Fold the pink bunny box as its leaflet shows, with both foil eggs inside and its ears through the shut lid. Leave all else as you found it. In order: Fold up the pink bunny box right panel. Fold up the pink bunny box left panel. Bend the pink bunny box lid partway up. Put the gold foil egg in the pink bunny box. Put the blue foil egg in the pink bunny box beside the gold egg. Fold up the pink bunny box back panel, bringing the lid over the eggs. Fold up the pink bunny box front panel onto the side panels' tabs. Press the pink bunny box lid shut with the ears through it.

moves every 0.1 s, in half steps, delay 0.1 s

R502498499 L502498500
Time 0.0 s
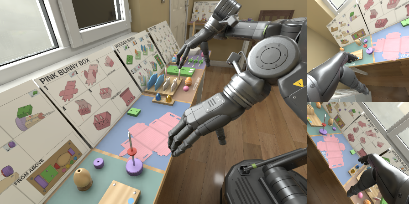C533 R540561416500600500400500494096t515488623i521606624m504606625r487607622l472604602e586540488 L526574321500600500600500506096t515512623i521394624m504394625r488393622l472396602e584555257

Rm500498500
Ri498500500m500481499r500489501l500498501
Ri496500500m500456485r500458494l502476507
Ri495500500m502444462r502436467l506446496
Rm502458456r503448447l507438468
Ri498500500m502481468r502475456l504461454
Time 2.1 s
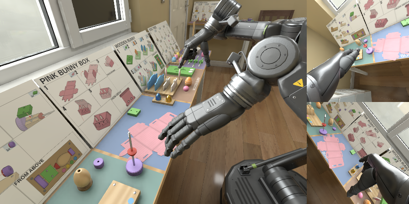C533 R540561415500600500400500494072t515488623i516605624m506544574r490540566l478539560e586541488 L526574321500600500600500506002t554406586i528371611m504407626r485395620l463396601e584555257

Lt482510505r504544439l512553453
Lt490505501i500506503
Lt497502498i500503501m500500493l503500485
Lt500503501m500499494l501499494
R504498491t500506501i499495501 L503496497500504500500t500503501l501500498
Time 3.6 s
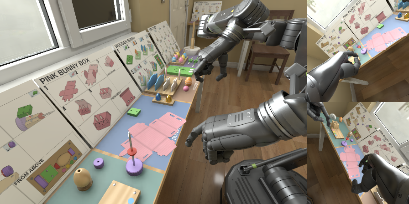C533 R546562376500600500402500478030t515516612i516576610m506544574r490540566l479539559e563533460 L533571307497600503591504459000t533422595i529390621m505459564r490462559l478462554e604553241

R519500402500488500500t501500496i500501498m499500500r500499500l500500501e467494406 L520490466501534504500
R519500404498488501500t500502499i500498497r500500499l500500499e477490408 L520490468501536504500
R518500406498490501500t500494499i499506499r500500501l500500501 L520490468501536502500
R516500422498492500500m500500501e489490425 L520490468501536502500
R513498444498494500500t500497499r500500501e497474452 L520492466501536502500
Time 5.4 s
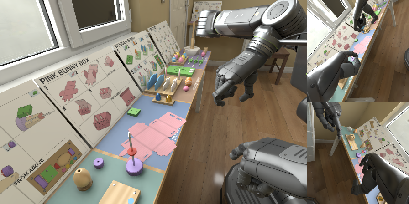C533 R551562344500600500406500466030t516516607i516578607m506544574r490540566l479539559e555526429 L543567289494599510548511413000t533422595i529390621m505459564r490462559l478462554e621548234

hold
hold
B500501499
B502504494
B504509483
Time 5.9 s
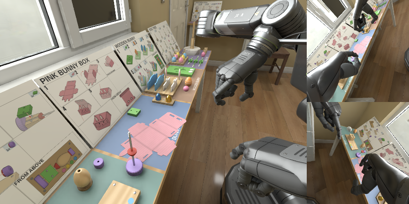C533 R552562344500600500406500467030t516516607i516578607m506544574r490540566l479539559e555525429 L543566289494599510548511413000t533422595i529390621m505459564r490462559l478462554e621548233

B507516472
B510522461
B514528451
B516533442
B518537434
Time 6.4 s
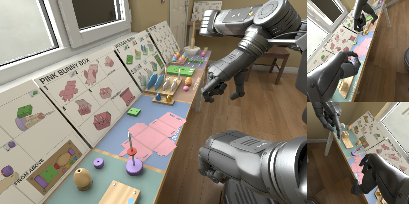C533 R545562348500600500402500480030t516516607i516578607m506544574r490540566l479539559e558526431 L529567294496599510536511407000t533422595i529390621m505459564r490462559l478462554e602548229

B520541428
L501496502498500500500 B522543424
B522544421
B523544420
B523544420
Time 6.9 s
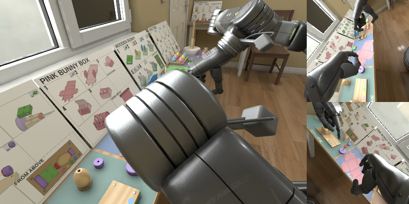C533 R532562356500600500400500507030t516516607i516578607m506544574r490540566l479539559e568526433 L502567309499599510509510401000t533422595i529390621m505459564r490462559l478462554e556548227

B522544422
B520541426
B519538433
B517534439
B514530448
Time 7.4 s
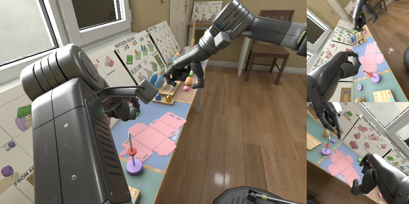C533 R522562369500600500406500534030t516516607i516578607m506544574r490540566l479539559e578526433 L481566331502599510482510402000t533422595i529390621m505459564r490462559l478462554e509548238

L504498501 B511524457
B508518467
B505512478
B503506491
hold
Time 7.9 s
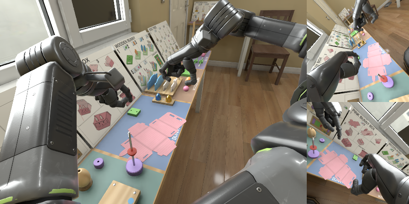C533 R519562375500600500411500546030t516516607i516578607m506544574r490540566l479539559e583525432 L473567343503599510469510405000t533422595i529390621m505459564r490462559l478462554e486548249

hold
hold
hold
L503524503500504500500
L506552508500508500500
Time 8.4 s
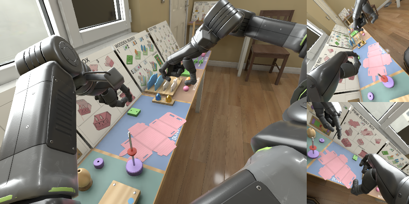C533 R519562375500600500411500545030t516516607i516578607m506544574r490540566l479539559e582525431 L473567343503599510469510405000t533422595i529390621m505459564r490462559l478462554e486548249

L507578512500514500500
L509592514500516500500
L511604515500518500500
L509602514500518500500
L509602514500516502500
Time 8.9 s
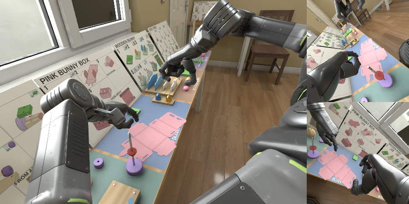C533 R519562375500600500411500545030t516516607i516578607m506544574r490540566l479539559e582526431 L475591347505599509457511410000t533422595i529390621m505459564r490462559l478462554e487556251

L509598514501516502500e504536519
L508586510502512500500
L503566503500506500500
L502546500
L502530499
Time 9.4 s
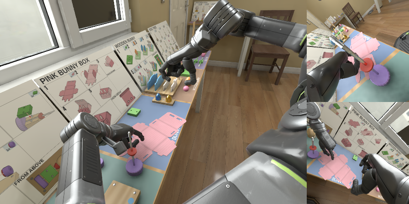C533 R519562375500600500411500545030t516516607i516578607m506544574r490540566l479539559e582525431 L476613349506599509448511415000t533422595i529390621m505459564r490462559l478462554e488565255

L502518499
R502500499 L500510498
R496518493 L498506500
R487540485501502502500 L491504504
R477562476503504505500 L481502510i499503501
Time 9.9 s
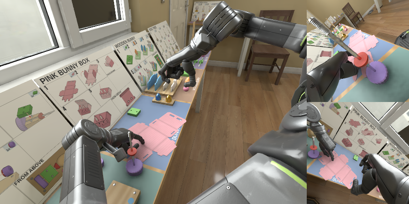C533 R518565374500600500411500545030t516516607i516578607m506544574r490540566l479539559e582526431 L476617349506599510448512415000t533422595i530388620m505459564r490462559l478462554e489567256

R472578469503504507500 L472502514i498503502
R471584466503504507500 L468502515
R469584466503506507500e464542463 L468500515
R469584466503506505500e465540459 L474500512i497506503
R471584464503504505500e469564458 L484500507
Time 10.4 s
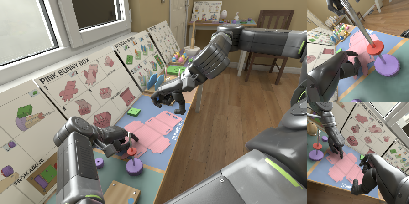C533 R510586366495600503413494550030t516516607i516578607m506544574r490540566l479539559e573537423 L468617353507599510448512416000t533422595i530386620m505459564r490462559l478462554e487569262

R473582467503504507500e481596457
R476582472503504507500e494614455 L503502497i497506502
R484572482e504596466 L503506495
R494562490e512578476 L503512495
R500546500e516560485 L501514494i498509503
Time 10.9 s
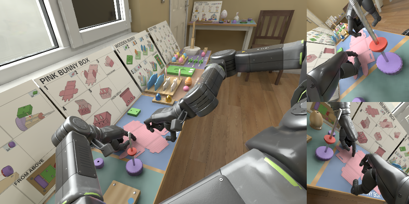C533 R503607359492600505415490552030t516516607i516578607m506544574r490540566l479539559e569560413 L467617353506599510448512416000t533422595i528386620m505459564r490462559l478462554e487569263

R502532500 L499518494i498511504
R501516502 Li499512504
hold
hold
R502498500
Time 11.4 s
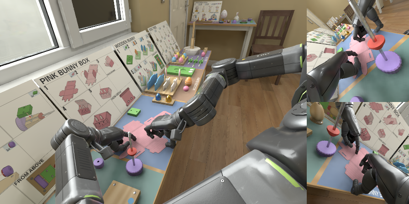C533 R503614359491599505415490552030t516516607i516578607m506544574r490540566l479539559e572568411 L467618353507599512448514416000t533422595i529384618m505459564r490462559l478462554e487570263

Li499514505
Li499515505
L503512497i499516505
L506506501493502504500i499516506
L508498508i499517506
L509486512493504504500i499517506
L509476512i499517505
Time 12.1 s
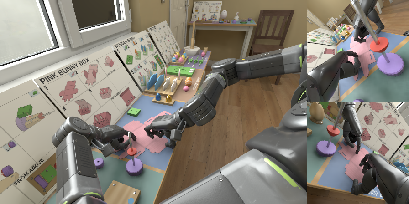C533 R503614359491599505415490552030t516516607i516578607m506544574r490540566l479539559e572568411 L468617354508599511447514416000t533422595i529391622m505459564r490462559l478462554e487570264

L507464506495502505500
L502454500i499510502
L500466498i501490498
L502484500i501485496
Li501485496
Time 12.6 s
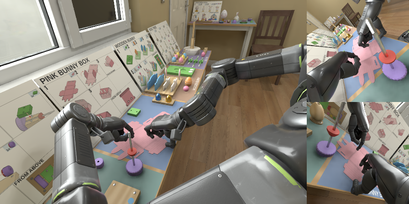C533 R503613359491599505415490552030t516516607i516578607m506544574r490540566l479539559e572568411 L468609355506599509446510417000t533422595i528401625m505459564r490462559l478462554e485567265

hold
Li500497499
hold
L503498497
L501500488
L498504481500502500500
L500518484
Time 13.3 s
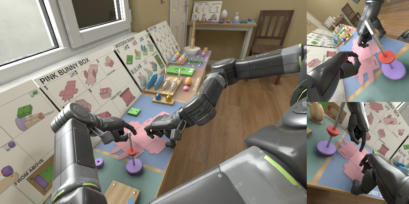C533 R503614359491599505415490552030t516516607i516578607m506544574r490540566l479539559e572568411 L468609354506599508446510417000t533422595i529390622m505459564r490462559l478462554e485567264

L502532490
L503532497
L502522499
L502512499
L500508498
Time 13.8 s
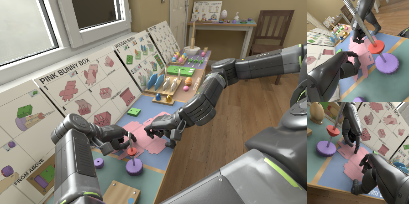C533 R503614359491599505415490552030t516516607i516578607m506544574r490540566l479539559e572568411 L468616352506599509445510417000t533422595i529390621m505459564r490462559l478462554e487569263

L498506501500500500500e497498503
L494504507
L486502515i500503501
L481502520i499503501
L484502517i498504501
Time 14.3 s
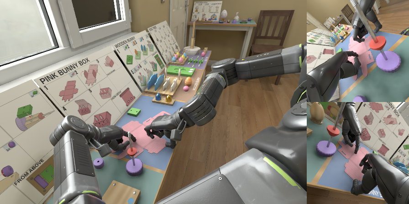C533 R503614359491599505415490552030t516516607i516578607m506544574r490540566l479539559e572568411 L466617353507599510445512417000t533422595i530388621m505459564r490462559l478462554e486569265

L489502512
L495502503i497504502
L503502497i497504502
R496498501500502500500 L503506495i497505502
R488498505500504500500 L501512494
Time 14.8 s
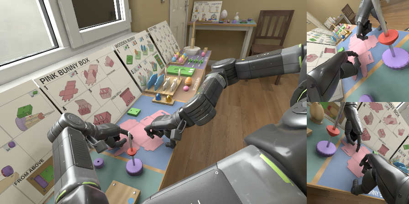C533 R503614359491599505415490552030t516516607i516578607m506544574r490540566l479539559e572568411 L464617355507599510445512417000t533422595i529388620m505459564r490462559l478462554e485570268

R484498507500504500500 L499516494i499506502
R486498505500504502500 L501518494i499507503
R493496504 L501516496i499508503
hold
Li499510504
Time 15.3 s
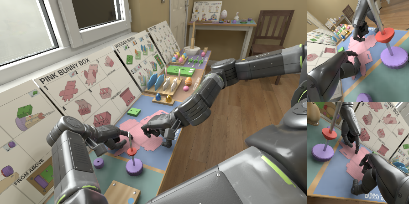C533 R500614360491599505417490554030t516516607i516578607m506544574r490540566l479539559e571568410 L464618355508599511445514417000t533422595i528385619m505459564r490462559l478462554e486570267

Li499513505
hold
Li499512505
R500500500 L503514497i499513505
R500508500502502499500 L503516497i499514505
R500516500e503520488 L503520497i499515505
R500516500500502500500e509528490 Li499516505
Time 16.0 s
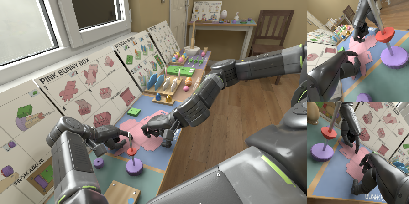C533 R499615361492599506417489555030t516516607i516578607m506544574r490540566l479539559e571568409 L464618355508599512446515417000t533422595i529386619m505459564r490462559l478462554e486570267

R501514502e510524492
R496506507e505512497 Li499517506
R494500509
R491500510 Li498517506
R491500510 Li498519506
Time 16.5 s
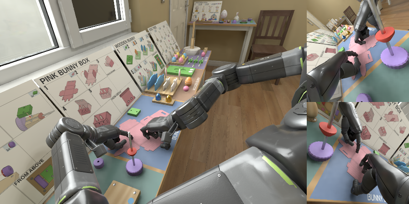C533 R498617361492599506417490556030t516516607i516578607m506544574r490540566l479539559e572573408 L464618355509599513446515417000t533422595i529386620m505459564r490462559l478462554e486571268

R494498507 Li498520506
R497496505 Li498520506
R497492505 Li498521506
R497484505 Li498521506
R494476507 Li498522506
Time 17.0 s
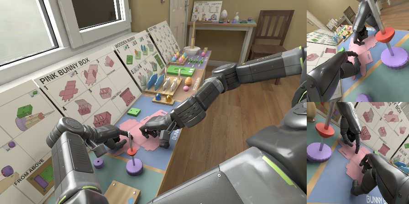C533 R498616362492599506417490555032t516514608i516578607m506544574r490540566l479539559e572572408 L464618355509599513446516417000t533422595i529387620m505459564r490462559l478462554e486571268

R492470508t499502499 Li498523506
R489468512e490468508
R486468515t499503498e489464510 Li498523506
R478468522 Li498523506
R475474527t499503499 Li498523506
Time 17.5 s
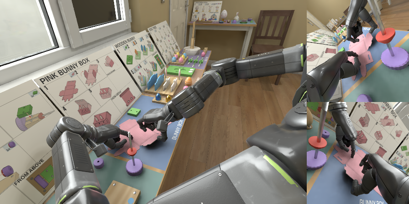C533 R495609364492599506417490555031t516515607i516578607m506544574r490540566l479539559e570567410 L464617355509599513446516417000t533422595i529388621m505459564r490462559l478462554e486570268

R470482532 Li498524505
R467494535
R465506537
R465510535 Li498524505
R468514531
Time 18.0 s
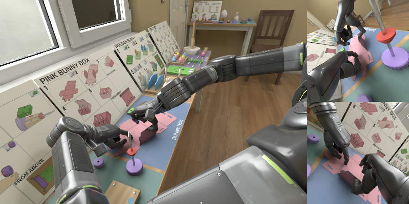C533 R487606372492599506417490556029t515517606i516578607m506544574r490540566l479539559e570564411 L464617356509599513446516418000t533422595i529389621m505459564r490462559l478462554e486571268

R470518530t500499500e496496499 Li498524506
R474524525 Li498525506
R478528522t501499500
R486528515t501499500
R491522510t501499500
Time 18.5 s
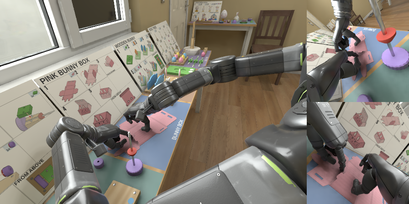C533 R480613379492599506417490556029t516517607i516578607m506544574r490540566l479539559e569564410 L464617356509599513446516417000t533422595i529389621m505459564r490462559l478462554e486571268

R497512505
Rt500499500 Li497525505
Li497525505
Li497526505
Rt500499500
hold
hold
Rt500498500
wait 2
R504494499
R510482494
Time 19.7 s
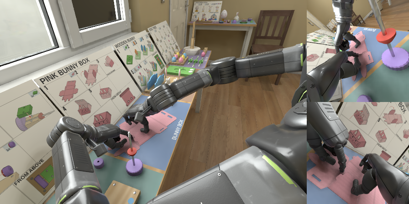C533 R479615380492599506417490555030t516516607i516578607m506544574r490540566l479539559e569565409 L464617356509599513446516417000t533422595i529390621m505459564r490462559l478462554e486571268

R515470487
R521466482
R529468474t500501500
R535472467e499490504
R537480464 Li497526506
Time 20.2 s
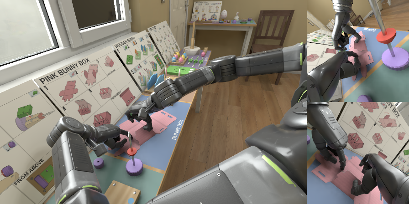C533 R483608376491599506418489556031t516515607i516578607m506544574r490540566l479539559e569564411 L464617356509599513446516418000t533422595i529390621m505459564r490462559l478462554e486571268

R536484468
R521480480497496493500
R500472500495492488500e494470509 Li497526505
R475478535491486486500e495448521
R454488565489484485500e498444524
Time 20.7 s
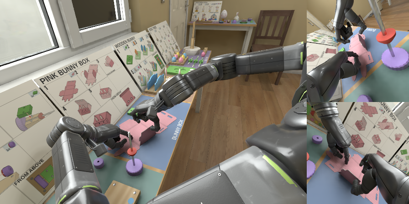C533 R490603370495600504416493553030t516516607i516578607m506544574r490540566l479539559e569561411 L464617355509599513446516418000t533422595i529390622m505459564r490462559l478462554e486571268

R439500582490484483500e496462509
R435510583492486484500
R443532575495488488500
R458548564497492495500
R476552542
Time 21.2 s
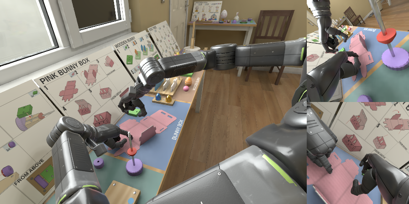C533 R476605389509600497410510542030t516516607i516578607m506544574r490540566l479539559e566553412 L464617356509599513446516418000t533422595i529390622m505459564r490462559l478462554e486570268

R490542518
R497524503
hold
hold
hold
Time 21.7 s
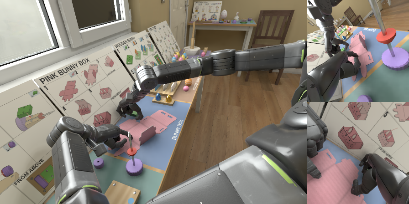C533 R472613394510599496409510540030t516516607i516578607m506544574r490540566l479539559e566557409 L464617356509599513446516418000t533422595i529390622m505459564r490462559l478462554e486570268

hold
hold
R500500502 Li497525504
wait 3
R500506498498500500500 L500520492i497526505
R501514496
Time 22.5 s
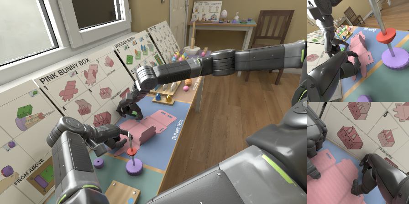C533 R472614394510599496409510540030t516516607i516578607m506544574r490540566l479539559e566557409 L464617356509599513446516418000t533422595i529390621m505459564r490462559l478462554e486570268

R503518497 L498518491
R503514497
R505506497
R508500494
R510500492
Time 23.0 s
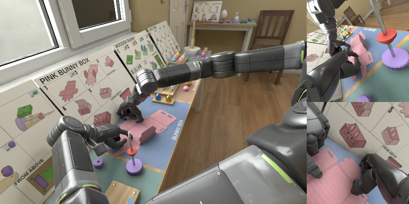C533 R472617393510599496409511540030t516516607i516578607m506544574r490540566l479539559e566559408 L464617356509599513446515418000t533422595i529390621m505459564r490462559l478462554e486570268

R510500492 Li497526506
R507498496
R505496497
R502490499500498500500
R502484499500494500500i500497500e500488508
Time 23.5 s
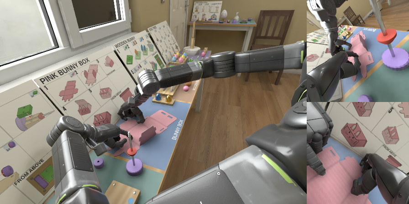C533 R474617392510599496409511540032t516516607i516580608m506544574r490540566l479539559e567559409 L464617356509599513446516418000t533422595i529391622m505459564r490462559l478462554e486570268

R505478497500490500500e503484513 Li496525505
R507472496500488500500
R510468492498488500500i501496499
R513468489498486500500i501496499
R519470482500484500500i501496499 L500522492i497524504
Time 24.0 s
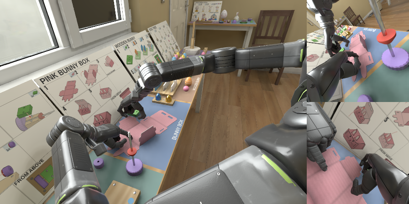C533 R475610391510599496406511532031t516516607i516580608m506544574r490540566l479539559e568556412 L464617355509599513445516418000t533422595i529391622m505459564r490462559l478462554e486570268

R524474479500482500500i501496499e511482523
R528482476500480500500e514484526 Li497523504
R533492473500476500500
R537504474499474498500
R537512476499474498500i500500501 Li497522505
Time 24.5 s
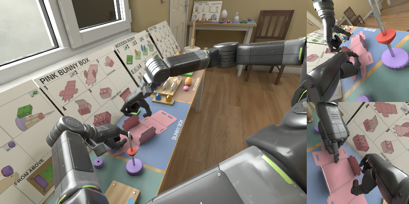C533 R482605385510600499401510514029t516516607i516576606m506544574r490540566l479539559e571553419 L464617355509599513446516418000t533422595i528391622m505459564r490462559l478462554e486571268

R534516477500474500500
R532520477500474500500
R529524482500474500500i499501501
R524528487500476500500
R517530490498480500500 Li497522505
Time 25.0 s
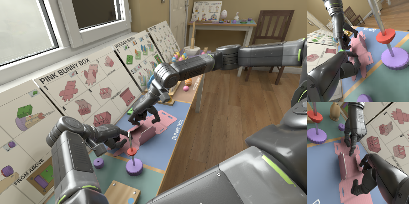C533 R490611380510599501401510490030t516516607i516577608m506544574r490540566l479539559e576557423 L464617355509599513446516418000t533422595i528391622m505459564r490462559l478462554e486571267

R510524494498484500500
R504514499500490500500i500501500
Li498522504
Ri500501500
Li498521504
hold
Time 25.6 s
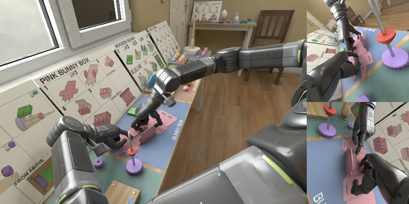C533 R492615379510599502402510481030t516516607i516578607m506544574r490540566l479539559e578560423 L464617355509599513446516418000t533422595i529391621m505459564r490462559l478462554e486570268

hold
Ri500501501
Li497521505
hold
R502498500500502500500i499502501
R500490502500506500500
R495480503500512498500
R488470507500518500500i500501500e489478495
R483466512500524500500
R475468521500528500500i500499500 Li498521505
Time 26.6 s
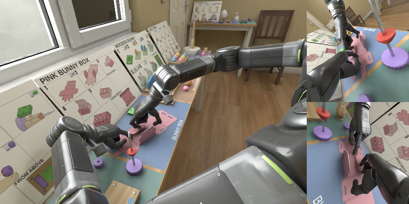C533 R490612379510599501401510489031t516516607i516579608m506544574r490540566l479539559e577558423 L464617355509599513446516418000t533422595i529390621m505459564r490462559l478462554e486570268

R467474525500530500500
R463480528500530500500
R464482529500528500500
R475474519501524502500
R491464510503516507500
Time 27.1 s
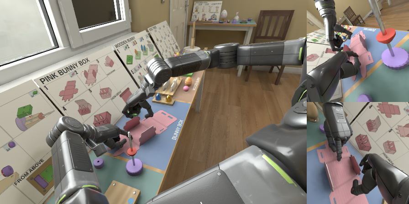C533 R482605386511599498402511514031t516516607i516579608m506544574r490540566l479539559e572554419 L464617355509599513446516418000t533422595i529390621m505459564r490462559l478462554e486570268

R513450507507506512500
R531442509513498513500e524472537 Li497521505
R540446505514492511500e528468539
R540454503514488510500
R526472502509492506500
